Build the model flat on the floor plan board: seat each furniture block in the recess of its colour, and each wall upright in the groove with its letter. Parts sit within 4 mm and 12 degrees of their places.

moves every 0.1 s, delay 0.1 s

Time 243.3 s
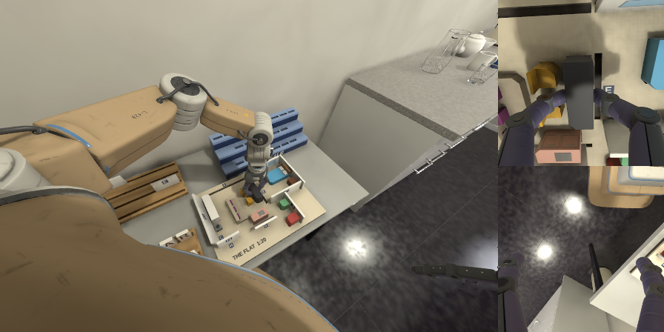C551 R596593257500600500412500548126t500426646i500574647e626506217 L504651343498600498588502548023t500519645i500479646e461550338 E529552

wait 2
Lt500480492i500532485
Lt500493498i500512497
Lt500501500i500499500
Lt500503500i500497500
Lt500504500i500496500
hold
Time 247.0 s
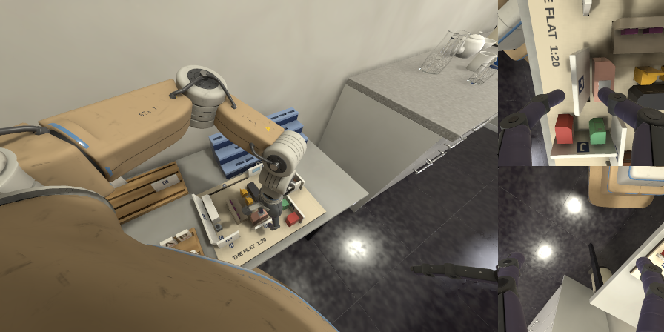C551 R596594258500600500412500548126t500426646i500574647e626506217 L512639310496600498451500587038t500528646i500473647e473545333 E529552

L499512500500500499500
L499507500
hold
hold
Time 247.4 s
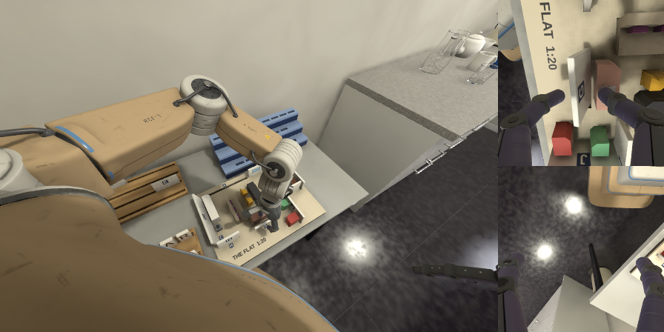C551 R596594257500600500412500548126t500426646i500574647e626506217 L512645310496600498451500587038t500528646i500473647e473548332 E529552

L499499499
hold
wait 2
L498498501t500494500i500505500
L497498502
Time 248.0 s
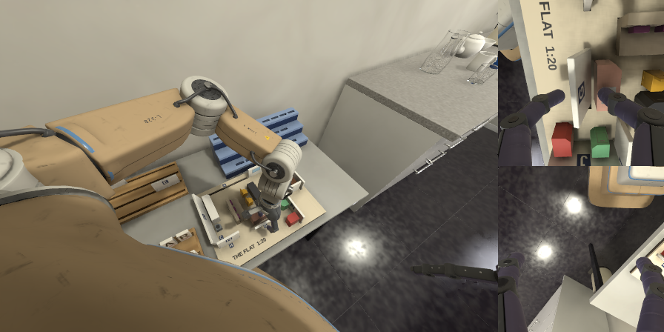C551 R596594257500600500412500548126t500426646i500574647e626506217 L512645310496600498451500587038t500528646i500473647e473549332 E529552

L496499503t500494500i500505500
L496499504t500494500i500505500
L497499504t500494500i500505500
L497499504t500494500i500505500
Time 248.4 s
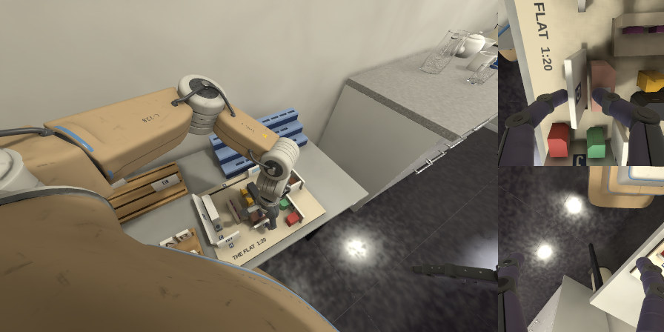C551 R596594257500600500412500548126t500426646i500574647e626506217 L511645312496600498451500587024t500520646i500479647e472548333 E529552

Lt500494500i500505500
Lt500494500i500505500
Lt500494500i500505500
Lt500494500i500505500
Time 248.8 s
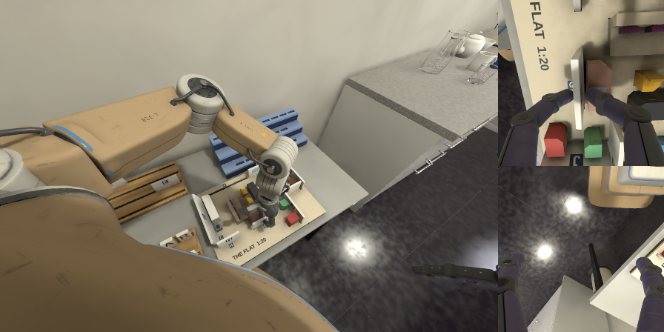C551 R596594257500600500412500548126t500426646i500574647e626506217 L510645313496600498451500587011t500512646i500485647e471548333 E529552

Lt500494500i500505500
Lt500499500i500501500
Lt500490495i500516493
Lt500480488i500531482
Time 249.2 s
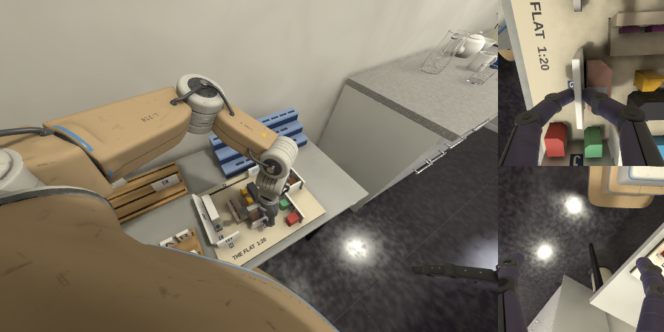C551 R596594257500600500412500548126t500426646i500574647e626506217 L510645312496600498451500587005t500509647i500487647e471548333 E529552

Lt500473482i500539473
Li500538474
Lt500474484i500538474
hold
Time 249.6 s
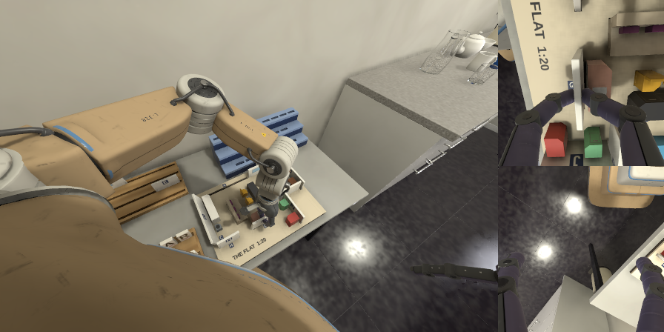C551 R596594257500600500412500548126t500426646i500574647e626506217 L510645312496600498451500587001t500506645i500489646e471548333 E529552

Li500539474
L500498501
L501498503498500499500
L502499503497500498500
L502499503497500498500
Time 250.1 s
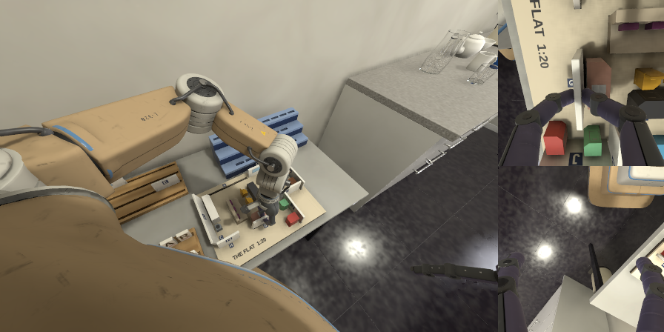C551 R596594257500600500412500548126t500426646i500574647e626506217 L511645313497600496451502587001t500506645i500489646e471548334 E529552

L502499503
L501499501500500499500
L498500499501500497500
L496501498502500496500
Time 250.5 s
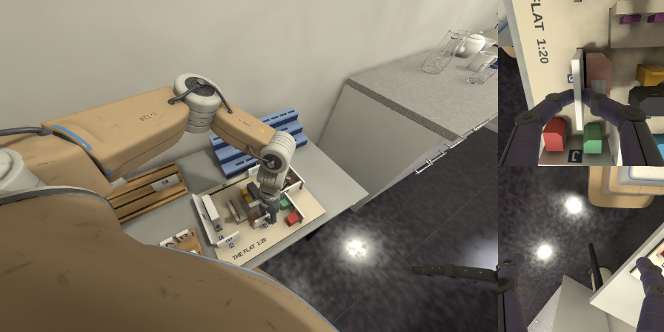C551 R596594257500600500412500548126t500426646i500574647e626506217 L512645314499600494451505587001t500506645i500489646e470548334 E529552

L495502498502500495500
L496502498502500496500
hold
L498500499501500499500
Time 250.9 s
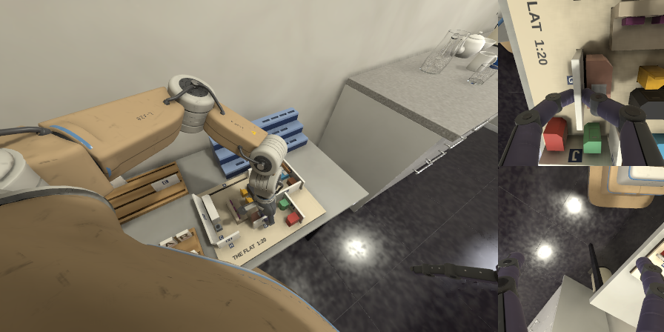C551 R596594257500600500412500548126t500426646i500574647e626506217 L511646314505600497451505587001t500506645i500489646e466550336 E529552

hold
hold
L498499500t500481489i500531482
L498498500t500493497i500512496
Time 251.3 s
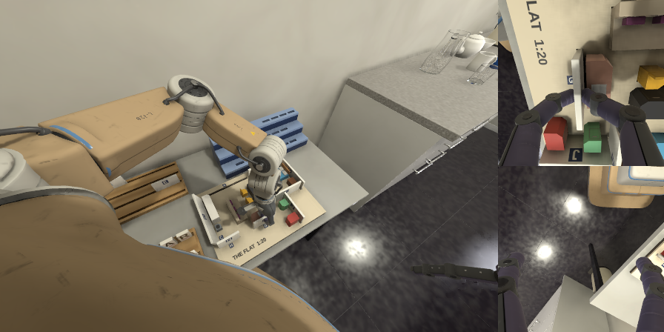C551 R596594257500600500412500548126t500426646i500574647e626506217 L511646314506600498452505587001t500506645i500489646e466550336 E529552

L499498499t500501500i500499500
Lt500503500i500497500
Lt500504500i500495500
Lt500520500i500483500
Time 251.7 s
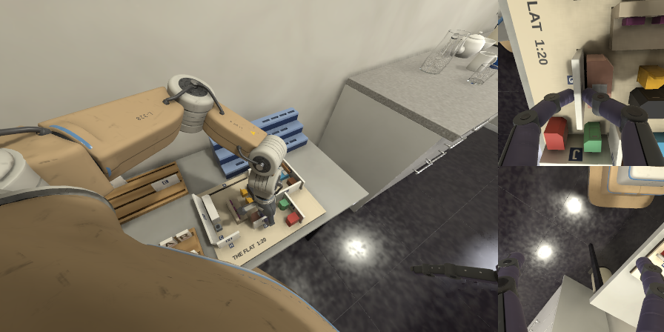C551 R596594257500600500412500548126t500426646i500574647e626506217 L511646314506600498452505587007t500509646i500486647e466550336 E529552

hold
Lt500517500i500490500
Lt500514502
L497500501t500513502i500501500
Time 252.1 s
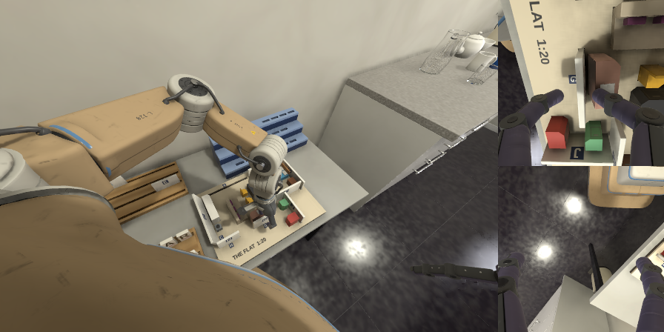C551 R596594258500600500412500548126t500426646i500574647e626506218 L512646313506600498452505587033t500522644i500472647e466549336 E529552

L495495501500501500500t500512503
L492488501500504500500t500512503
L486481500500511500500
L478479500500518500500t500497500
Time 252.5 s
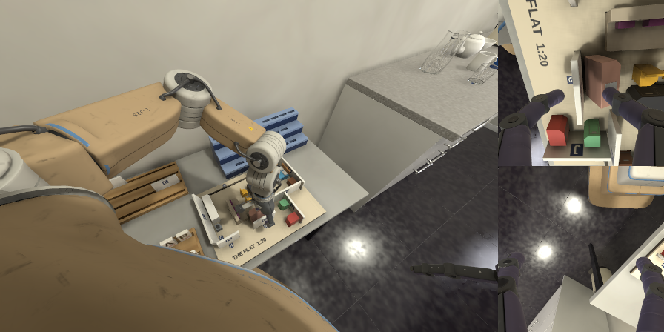C551 R596594258500600500412500548126t500426646i500574647e626506217 L509642314505600498456504589045t500535647i500473647e465547337 E529552

L467485500500526501500t500493499
L460494500501532502500t500493499e476487509
L455498500501537502500e473491508
L453499500501539501500t500498500e471492506
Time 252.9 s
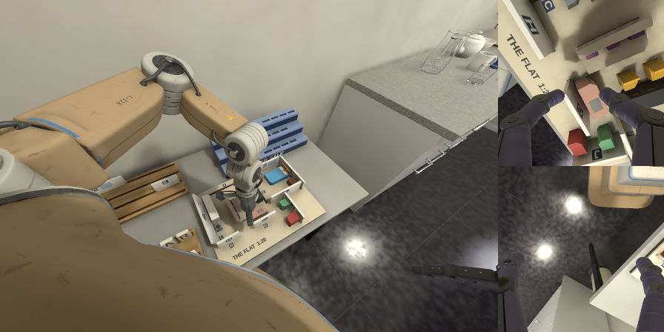C551 R596594257500600500412500548126t500426646i500574647e626506217 L495637314503600497496503600039t500529646i500473647e456541341 E529552

L453500500501539501500
L453499501501539501500
L452499500501539501500
L454499500502538500500
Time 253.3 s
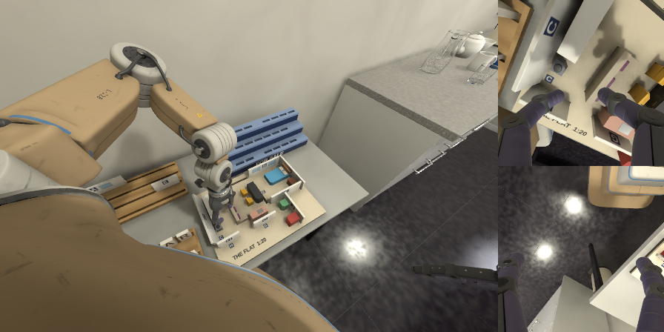C551 R596594257500600500412500548126t500426646i500574647e626506217 L473637314500600498557502582038t500528646i500473647e437538343 E529552

L461499499502533500500e460506497
L467499499501527501500e463507496
L476499500501520501500
L487499500501512500500
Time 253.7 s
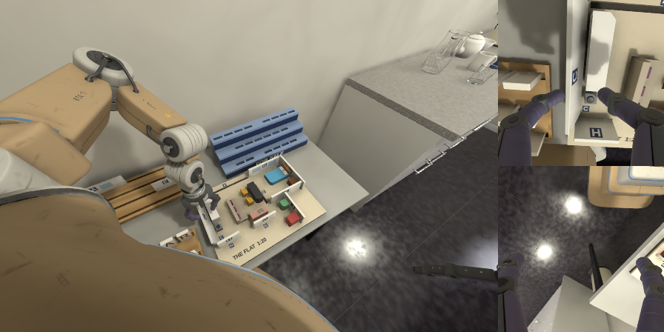C551 R596594258500600500412500548126t500426646i500574647e626506217 L459637314500600500585500553038t500528646i500473647e422540342 E529552

L494499499
hold
hold
hold
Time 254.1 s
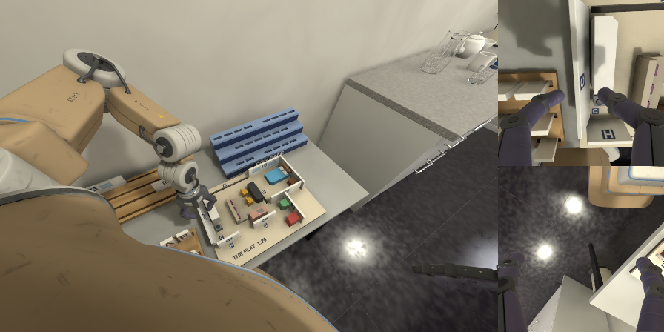C551 R596594258500600500412500548126t500426646i500574647e626506217 L457637314500600500587500549038t500528646i500473647e420540341 E529552

hold
hold
L500499500
hold
L500499499
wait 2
L500504499
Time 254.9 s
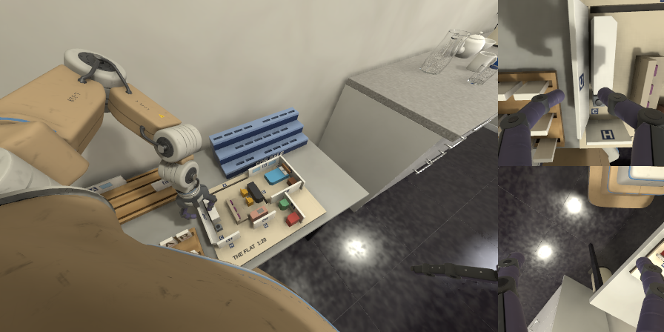C551 R596594258500600500412500548126t500426646i500574647e626506217 L458637314500600500587500549038t500528646i500473647e420540341 E529552

L501510499501501501500
L501513500
L500513500
L499510499
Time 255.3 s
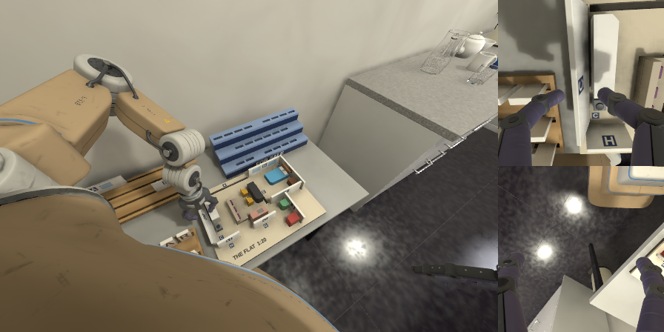C551 R596594258500600500412500548126t500426646i500574647e626506217 L458642315499600501588501548038t500528646i500473647e422544341 E529552

L499506499
L500502499
hold
hold
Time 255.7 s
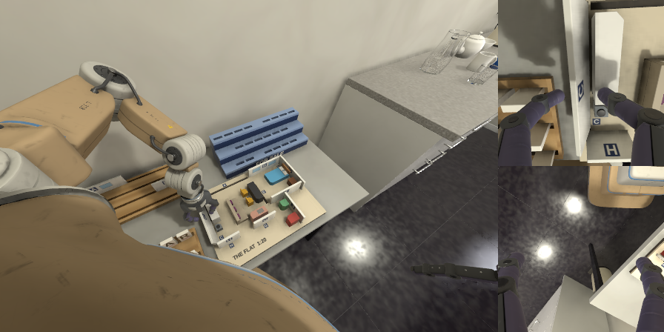C551 R596594258500600500412500548126t500426646i500574647e626506217 L458645315499600501588501548038t500528646i500473647e422546341 E529552

hold
L500499500t500495500i500505500
L502499501
L503499501t500495500i500505500
L503499501501499500500t500495500i500505500
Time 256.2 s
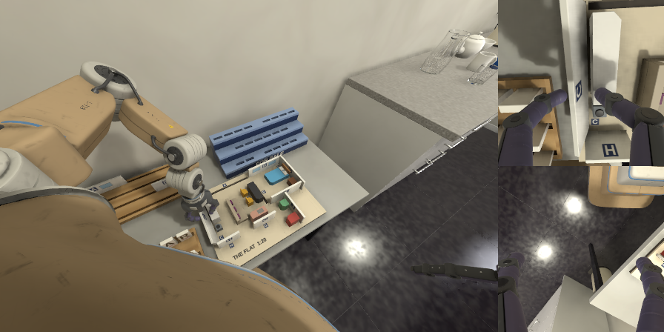C551 R596594258500600500412500548126t500426646i500574647e626506217 L459645315499600501588500548029t500523646i500477647e423546341 E529552

L503499501t500495500i500505500
L503499501t500495500i500505500
Lt500495500i500505500
Lt500495500i500505500
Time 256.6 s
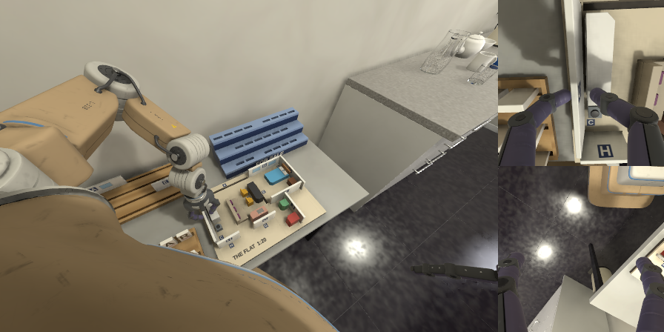C551 R596594258500600500412500548126t500426646i500574647e626506217 L460645316499600502587500549018t500517646i500482647e424546341 E529552

Lt500495500i500505500
Lt500495500i500506500
Lt500495500i500506500
Lt500495500i500506500
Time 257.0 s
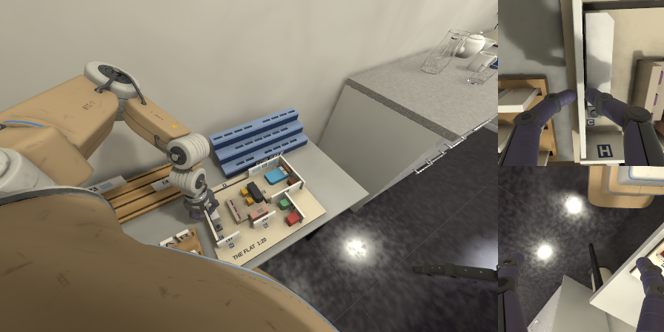C551 R596594258500600500412500548126t500426646i500574647e626506217 L460645316499600502587500549006t500511646i500488647e424546341 E529552

Lt500499500i500502500
Lt500490495i500516492
Lt500480488i500530481
Lt500473483i500539472
Li500538474
hold
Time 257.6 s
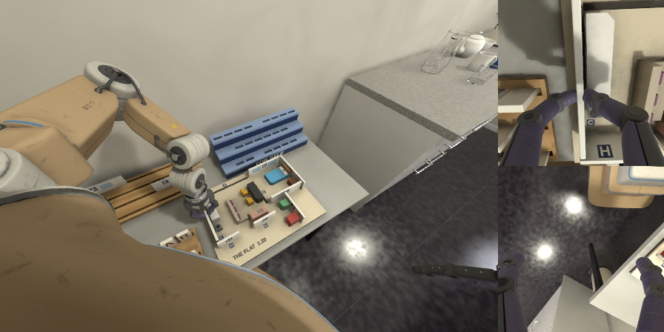C551 R596594258500600500412500548126t500426646i500574647e626506217 L460645316499600502587500549001t500508645i500491646e424546341 E529552

Lt500480489i500530482
L500498499t500493497i500511495
Lt500501500i500499500
Lt500503500i500497500
Lt500505500i500496500
Lt500518500i500484500
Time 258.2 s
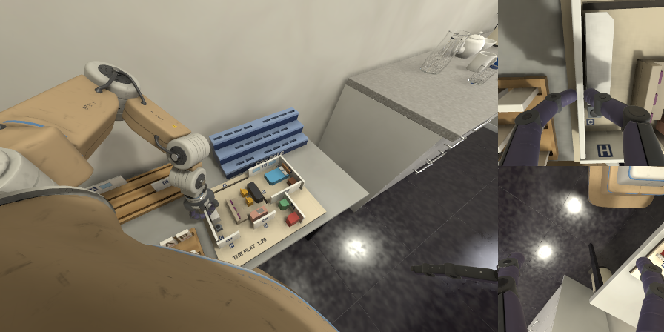C551 R596594258500600500412500548126t500426646i500574647e626506217 L460645316499600502587500549007t500511645i500488647e424546341 E529552

Lt500529500i500472500
Lt500532500i500469500
Lt500521500
hold
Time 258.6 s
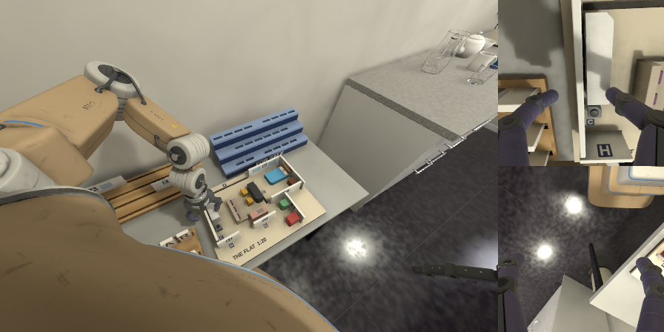C551 R596594258500600500412500548126t500426646i500574647e626506217 L460645316499600502587500549063t500541646i500461647e424546341 E529552

hold
hold
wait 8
L499497499
L499492499
